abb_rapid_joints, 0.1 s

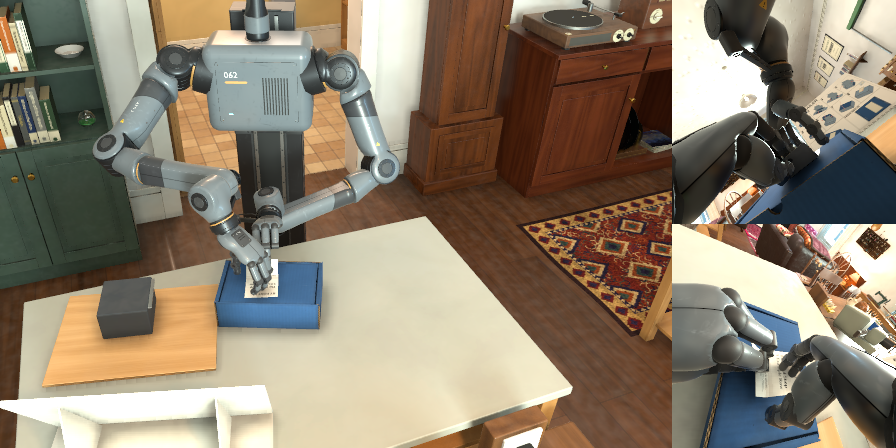R joints 50 37 -56 101 58 -65 7, 567 10 897, -4 -10 -99, 52 85 -10, 54, tips 17 11 124, 27 80 124, 6 82 124, -16 83 121. L joints 12 29 -63 101 -73 -70 98, 521 38 904, 82 11 -57, -57 -1 -82, 0, tips 17 -40 123, 24 -53 124, 6 -53 124, -14 -42 57. Torso joints 665. Base. Camera 1665 204 1829, -81 0 -58, 0 100 1
T_ROB_R: MoveAbsJ [50.3,36.7,-56.4,100.7,57.8,-64.7,6.7], vmax, fine, tool0;
T_ROB_R: g_MoveTo 54.0;
T_ROB_R: Set_thumb [16.9,10.6,123.6];
T_ROB_R: Set_index [26.6,80.3,124.3];
T_ROB_R: Set_middle [5.6,82.0,124.4];
T_ROB_R: Set_ring [-15.8,83.0,121.1];
T_ROB_L: MoveAbsJ [11.9,29.0,-62.8,101.3,-72.6,-69.8,97.9], vmax, fine, tool0;
T_ROB_L: g_MoveTo 0.0;
T_ROB_L: Set_thumb [16.7,-39.6,122.9];
T_ROB_L: Set_index [24.0,-53.1,124.4];
T_ROB_L: Set_middle [5.6,-53.2,124.2];
T_ROB_L: Set_ring [-13.5,-42.3,56.8];
Set_torso [664.9];
Set_base [0.0,0.0,0.0];

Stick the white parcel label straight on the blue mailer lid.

T_ROB_R: MoveAbsJ [50.7,36.4,-56.9,100.1,58.0,-65.7,6.9], vmax, fine, tool0;
T_ROB_R: g_MoveTo 58.2;
T_ROB_R: Set_thumb [17.0,10.7,123.6];
T_ROB_R: Set_index [27.1,85.8,125.2];
T_ROB_R: Set_middle [5.6,83.8,124.7];
T_ROB_R: Set_ring [-15.4,83.2,121.2];
T_ROB_L: MoveAbsJ [11.8,29.0,-62.8,101.6,-72.5,-69.8,97.7], vmax, fine, tool0;
T_ROB_L: Set_thumb [17.6,-47.5,120.4];
T_ROB_L: Set_index [24.0,-49.0,123.0];
T_ROB_L: Set_middle [5.6,-50.2,123.4];
T_ROB_L: Set_ring [-13.5,-42.4,56.7];
